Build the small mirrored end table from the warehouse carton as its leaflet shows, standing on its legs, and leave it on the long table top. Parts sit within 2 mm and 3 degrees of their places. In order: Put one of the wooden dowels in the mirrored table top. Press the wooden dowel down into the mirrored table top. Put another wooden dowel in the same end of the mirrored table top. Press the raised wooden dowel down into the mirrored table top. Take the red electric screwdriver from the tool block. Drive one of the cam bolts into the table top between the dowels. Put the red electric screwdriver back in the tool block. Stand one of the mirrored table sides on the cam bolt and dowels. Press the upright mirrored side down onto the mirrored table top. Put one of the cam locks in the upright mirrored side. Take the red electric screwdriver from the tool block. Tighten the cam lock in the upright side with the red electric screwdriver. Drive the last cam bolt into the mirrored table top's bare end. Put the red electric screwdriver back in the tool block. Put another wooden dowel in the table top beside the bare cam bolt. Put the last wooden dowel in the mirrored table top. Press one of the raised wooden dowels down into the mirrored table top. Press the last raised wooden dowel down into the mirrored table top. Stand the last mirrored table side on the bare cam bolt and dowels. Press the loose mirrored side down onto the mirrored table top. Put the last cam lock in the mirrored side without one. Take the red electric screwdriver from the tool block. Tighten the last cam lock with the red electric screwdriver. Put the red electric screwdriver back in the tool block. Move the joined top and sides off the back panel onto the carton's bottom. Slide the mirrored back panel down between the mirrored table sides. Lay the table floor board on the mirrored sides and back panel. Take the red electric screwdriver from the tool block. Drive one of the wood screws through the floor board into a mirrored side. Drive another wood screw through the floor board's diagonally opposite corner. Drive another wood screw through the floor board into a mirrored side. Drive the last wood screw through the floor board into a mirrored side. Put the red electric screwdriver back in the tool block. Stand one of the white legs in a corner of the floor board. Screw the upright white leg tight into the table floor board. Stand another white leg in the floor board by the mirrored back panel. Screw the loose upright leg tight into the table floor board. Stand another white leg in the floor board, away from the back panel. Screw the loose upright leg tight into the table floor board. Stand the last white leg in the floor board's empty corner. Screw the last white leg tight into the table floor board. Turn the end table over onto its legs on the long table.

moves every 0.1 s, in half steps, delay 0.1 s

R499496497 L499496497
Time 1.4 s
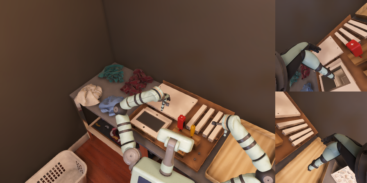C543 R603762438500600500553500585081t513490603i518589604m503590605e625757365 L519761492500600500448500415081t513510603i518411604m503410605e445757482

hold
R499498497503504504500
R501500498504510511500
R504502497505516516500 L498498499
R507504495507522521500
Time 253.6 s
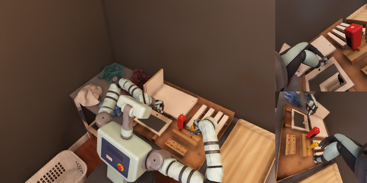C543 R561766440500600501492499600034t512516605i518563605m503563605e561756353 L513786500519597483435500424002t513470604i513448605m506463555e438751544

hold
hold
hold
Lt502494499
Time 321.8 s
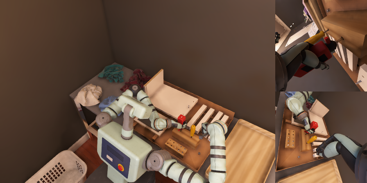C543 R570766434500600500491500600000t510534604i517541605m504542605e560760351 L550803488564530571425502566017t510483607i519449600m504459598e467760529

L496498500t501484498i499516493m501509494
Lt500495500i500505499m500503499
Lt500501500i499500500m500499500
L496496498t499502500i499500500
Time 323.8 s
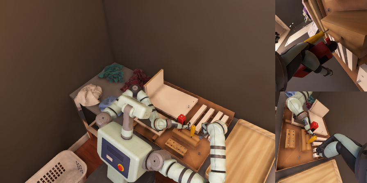C543 R570766434500600500491500600000t510535604i517541605m504542605e560760351 L550803488563530572424501565070t513502604i518418605m503420606e467760528

hold
L494496495
L487492489
L478484480
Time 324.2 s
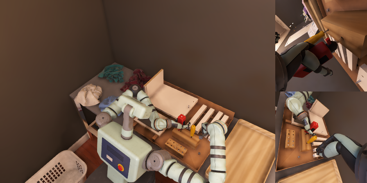C543 R570766434500600500491500600000t510535604i517541605m504542605e560760351 L550803488563530572424501566070t513502604i518419606m503420606e468760528

L472474471
L467462463e506476487
L467456463499500502500e504466484
L478470478
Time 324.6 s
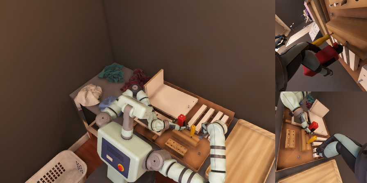C543 R570766434500600500491500600000t510535604i517541605m504542605e560760351 L545798482563530572425502566070t513502604i518419606m503420606e468757527

L490486493498498499500
hold
Rm500498499
hold
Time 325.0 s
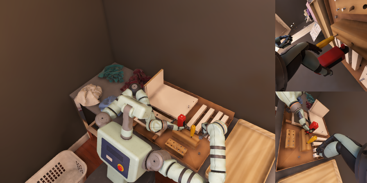C543 R570766434500600500491500600000t510535604i517541605m504542605e560759351 L542794479562531572424502565070t513502604i518419606m503420606e468755526

hold
L487490482489492504500t500494500i500505500m500505500
L480488468477484506500t500488500i500510500m500511500
L483500462465478507500t500488500i500511500m500511500
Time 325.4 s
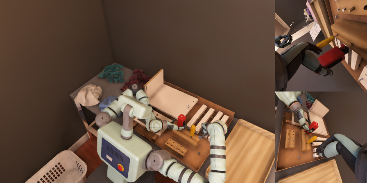C543 R570766434500600500491500600000t510535604i517541605m504542605e560759351 L541794478560534572423503563068t513501604i518420606m503421606e469755525

L488516465457472510500t500488500i500511500m500512500e529518472
L488524470452468512500t500489500i500511500m500512500e527518473
L488524470452468512500t500489500i500512500m500513500
L488524470453470510500t500490500i500511500m500506500
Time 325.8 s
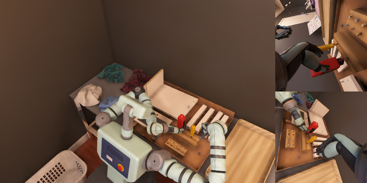C543 R570766434500600500491500600000t510535604i517541605m504542605e560759351 L538798470542560568411514543039t513486605i518434606m503436606e475758519

L488526470453470510500t500497500i500506500m500506500
L489526472452468512500t500497500i500504500
Rt499503499 L489526472454468513500t500496499i500505499m500503499
L489526472452470512500t502482495i499513496m500506497
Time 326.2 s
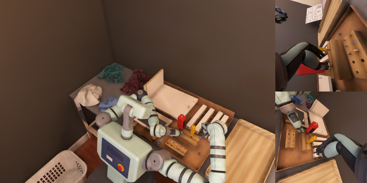C543 R570766434500600500491500600000t510535604i517541605m504542605e560759351 L535806462519587545402516511021t513478605i518445606m503445606e479763514

L488528474452470512500t500498499i500502499m500501499
L487530476454470511500t500503501i500496501m500499501
L489530477457472510500
L491532482467480508500
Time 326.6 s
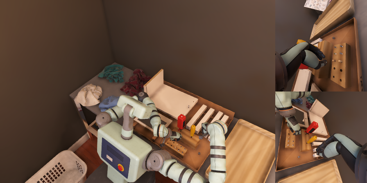C543 R570766434500600500491500600000t509535604i517541605m504542605e560759351 L533813456505598518401508487011t513472603i517449604m503447604e480767514

L492534489479488505500
L494528495490494502500
L496518498
L498508499
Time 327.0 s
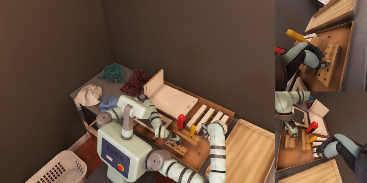C543 R570766434500600500491500600000t509535604i517541605m504542605e560759351 L532821453500600500403500475018t513476604i517446605m503446606e480774515

hold
hold
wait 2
L496500498
L496506498
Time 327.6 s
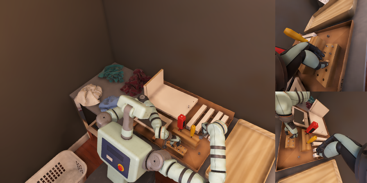C543 R570766434500600500491500600000t509535604i517541605m504542605e560759351 L532822453500600500403500475018t513476604i517446605m503446606e480775515

L498510499
L498514499498498499500
L497514501
L497512501
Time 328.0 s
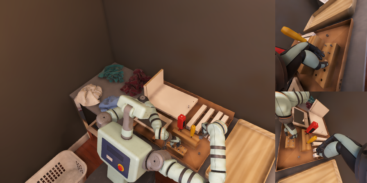C543 R570766434500600500491500600000t509535604i517541605m504542605e560759351 L532824452500600500403500474018t513476604i517446605m503446606e480777515

L497508501
L498504499
hold
hold
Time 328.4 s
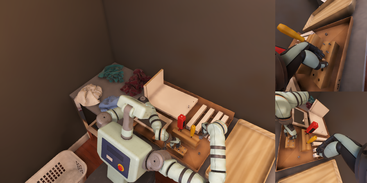C543 R570766434500600500491500600000t509535604i517541605m504542605e560759351 L532827452500600500403500474018t513476604i517446605m503446606e480779515

hold
hold
hold
Lt500495500i500506500m500506500
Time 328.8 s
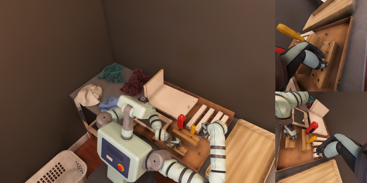C543 R570766434500600500491500600000t509535604i517541605m504542605e560759351 L532827452500600500403500474018t513476604i517446605m503446606e480779515

hold
Lt500495500i500506500m500506500
Lt500495500i500506500m500506500
Lt500496500i500506500m500506500
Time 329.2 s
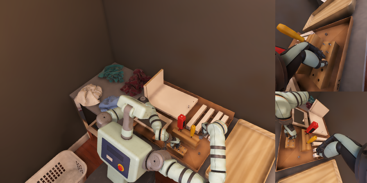C543 R570766434500600500491500600000t509535604i517541605m504542605e560759351 L532827452500600500403500474008t513472605i517451606m503451606e480779515

Lt500495500i500506500m500506500
Lt500498500m500502499
Lt500495498i500504498m500502498
Lt500494497i500503498
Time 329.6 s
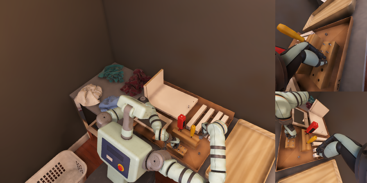C543 R570766434500600500491500600000t509535604i517541605m504542605e560759351 L532827452500600500403500474001t513469605i518456606m503456606e480779515

Lt500492498m501504499
Lt500494499m501505499
Li500498501
Lm500505498
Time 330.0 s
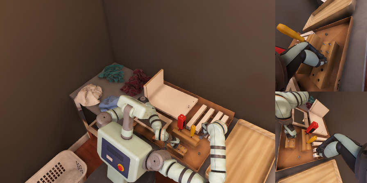C543 R570766434500600500491500600000t509535604i517541605m504542605e560759351 L532827452500600500403500474000t513468605i518461604m503455606e480779515

hold
hold
Li500503499m501504498
L497496501
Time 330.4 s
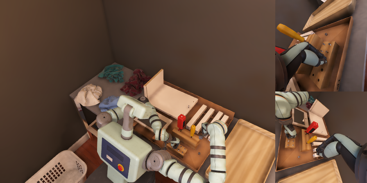C543 R570766434500600500491500600000t509535604i517541605m504542605e560759351 L532827452500600500403500474000t514467605i518459605m503456607e480779515

L497492501
L496486500
L496478498
L492472503
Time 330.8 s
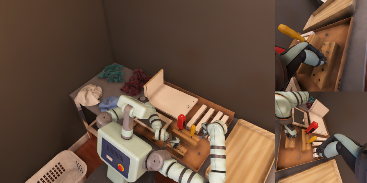C543 R570766434500600500491500600000t509535604i517541605m504542605e560759351 L532825453500600500403500474000t514467605i518460605m503455607e480777515

L484468510
L470464525
L454460544499500497500
L442456558t500494498m500505498e449478562
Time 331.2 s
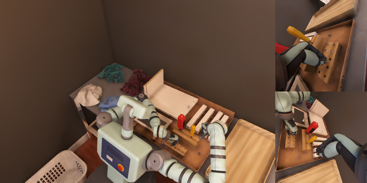C543 R570766434500600500491500600000t509535604i517541605m504542605e560759351 L529820455500600500403500474000t513467605i518460605m503455607e478773519

L441456569498498499500e436482566
L452460579500496500500e427484566
L466462586e422494562
L486470591500496500500
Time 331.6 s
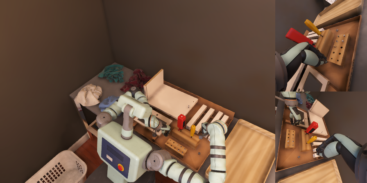C543 R570766434500600500491500600000t509535604i517541605m504542605e560759351 L517810472503600499404502473000t514467605i518460605m503456607e459768536

L511476595500496500500
L533486590502496501500
L550494583
L563498576502496501500
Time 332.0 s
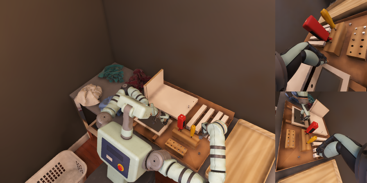C543 R570766435500600500491500600000t509535604i517541605m504542605e560760351 L520806490502600498404502471000t513467605i518459605m503456607e450771542

L573502570
L577506565503498499500e527536486
L581510562503496499500
L579516557
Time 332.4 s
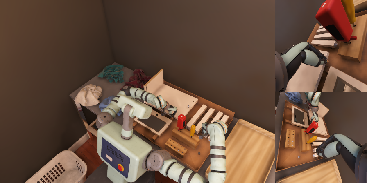C543 R570766434500600500491500600000t509535604i517541605m504542605e560760351 L535807506501600499405501469000t513467605i518459605m503456607e452776541

L576516553503498499500
L563518545503498499500
L544520528
L524518514
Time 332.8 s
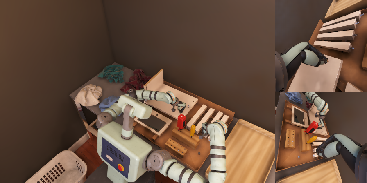C543 R570766434500600500491500600000t509535604i517541605m504542605e560760351 L553812519499600500406499467000t513467605i518459605m503456607e462781535

L509514504
L500508500
hold
hold
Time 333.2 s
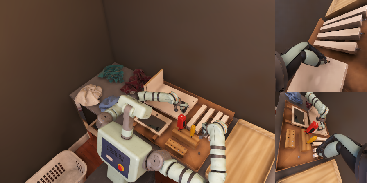C543 R570766434500600500491500600000t509535604i517541605m504542605e560760351 L555815521500600500406500467000t513467605i518459605m503456607e463783534

hold
hold
hold
L496498498506500496500
L495498497514500494500
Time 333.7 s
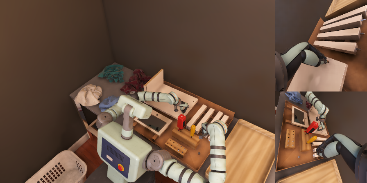C543 R570766434500600500491500600000t509535604i517541605m504542605e560760351 L555815521501600501406501467000t513467605i518459605m503456607e463783534

L495498497516500495500
L496498496514500494500
L497498496509500495500
hold
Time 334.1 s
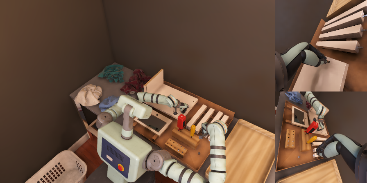C543 R570766434500600500491500600000t509535604i517541605m504542605e560760351 L555815520505599512406509467000t513467605i518459605m503456607e462783535

hold
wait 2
L496500500
L496502500
L496504500
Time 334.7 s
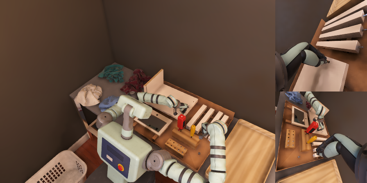C543 R570766434500600500491500600000t509535604i517541605m504542605e560760351 L555816520505599512406509467000t513467605i518459605m503456607e462783535

L498504499
L498502499
L496500500
hold
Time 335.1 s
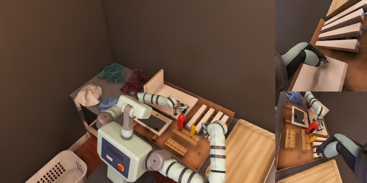C543 R570766434500600500491500600000t509535604i517541605m504542605e560760351 L555817520505599512406509467000t514467605i518460605m503456607e462784535

L498498499
L498498499t500494498i499503499m501505498
hold
hold
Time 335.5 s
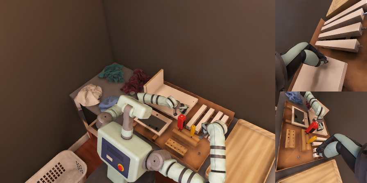C543 R570766434500600500491500600000t509535604i517541605m504542605e560760351 L555817520505599512406509467000t513467605i518459605m503456607e462784535

Lt500495499
Li500503499
Lt500497499i500500499m500502498
Lt500503500i500493501m500495499
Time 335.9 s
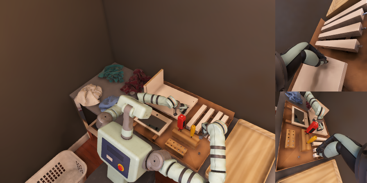C543 R570766434500600500491500600000t509535604i517541605m504542605e560760351 L555817520505599512406509467000t513468605i518460605m503456607e462784535

Lt500509500i500486501m500489499
Lt500510499i501485500m500488499
Li500484498m500491499
Lt500504500i500492499m500496500
